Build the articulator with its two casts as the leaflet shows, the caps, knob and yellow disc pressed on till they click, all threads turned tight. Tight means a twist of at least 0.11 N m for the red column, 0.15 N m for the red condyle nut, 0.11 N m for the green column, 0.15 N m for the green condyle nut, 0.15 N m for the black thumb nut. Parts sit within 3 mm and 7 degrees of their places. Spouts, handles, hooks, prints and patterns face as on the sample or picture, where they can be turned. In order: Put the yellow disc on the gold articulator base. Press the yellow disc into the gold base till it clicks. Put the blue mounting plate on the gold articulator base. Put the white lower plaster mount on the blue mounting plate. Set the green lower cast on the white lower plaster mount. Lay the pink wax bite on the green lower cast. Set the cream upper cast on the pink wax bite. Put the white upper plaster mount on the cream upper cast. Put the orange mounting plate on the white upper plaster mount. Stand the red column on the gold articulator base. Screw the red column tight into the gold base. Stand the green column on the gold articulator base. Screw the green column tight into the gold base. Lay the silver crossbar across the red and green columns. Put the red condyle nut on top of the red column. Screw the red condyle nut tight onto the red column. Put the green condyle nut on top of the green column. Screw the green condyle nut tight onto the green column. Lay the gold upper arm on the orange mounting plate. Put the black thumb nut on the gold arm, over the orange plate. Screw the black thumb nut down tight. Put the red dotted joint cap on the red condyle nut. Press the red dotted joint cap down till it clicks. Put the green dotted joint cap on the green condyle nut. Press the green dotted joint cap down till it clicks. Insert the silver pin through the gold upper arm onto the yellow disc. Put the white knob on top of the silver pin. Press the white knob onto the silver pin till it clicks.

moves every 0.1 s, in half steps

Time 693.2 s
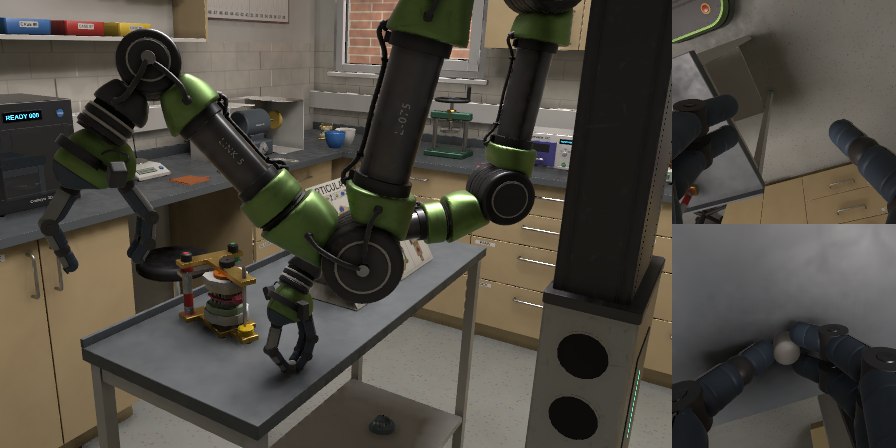C517 R481644497502600501575498566009t500486645i512512647m488512647e577567520 L428565423500600500415500447060t500539645i512462646m488462647e509566430

Rt500505499i500497499m500497499
R502498499
R502494499i500496499
R501484502500498500500
R500470504
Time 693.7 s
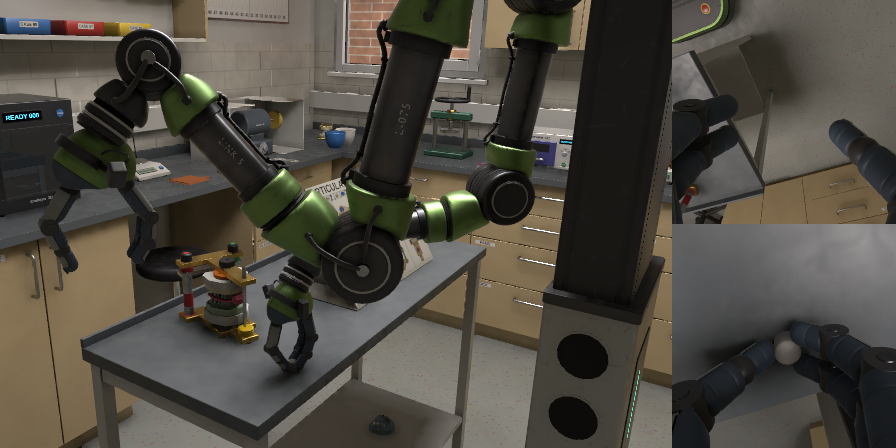C517 R481642497502600501575498566009t500486646i512513647m488512647e577567520 L428565423500600500415500447060t500539645i512462646m488462647e509566430

R494450512498492501500
R484426523498482501500
R473408537500472500500
R463396548500464500500
R456392556500458500500t500505498m500495498
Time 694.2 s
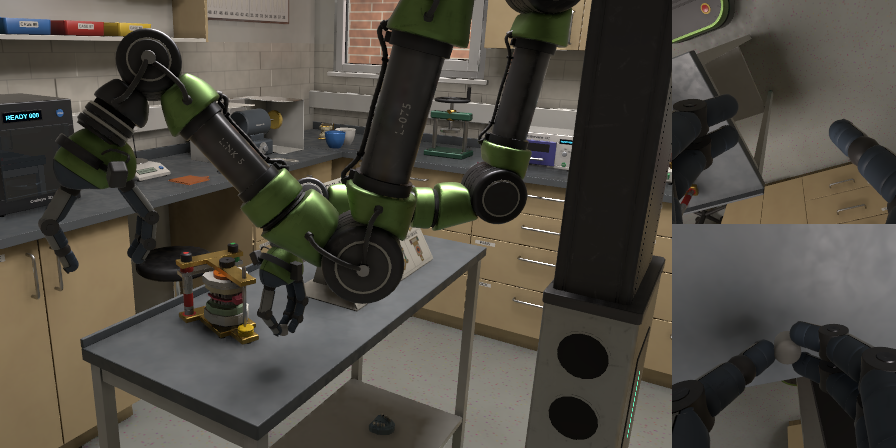C517 R476625504501600501563499578009t500486646i512513647m488512647e574567520 L428565423500600500415500447060t500539645i512462646m488462647e509566430

R454392562500454500500t500506497i500495498
R451394565500452500500
R449396566502450499500
R449404566502452499500t500505498
R449416564500454500500
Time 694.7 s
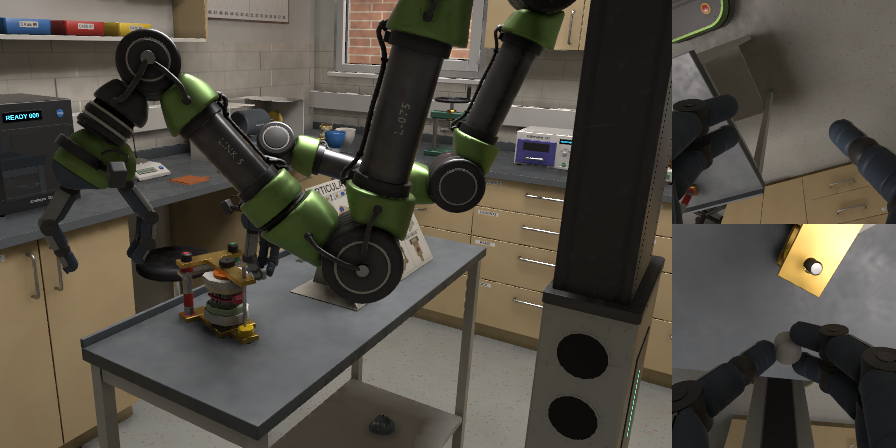C517 R465604517500600502532498595009t500487645i512512647m488512647e557563524 L428565423500600500415500447060t500539645i512462646m488462647e509566430

R455438555500460500500
R467458542500470500500
R479476526499480498500
hold
hold
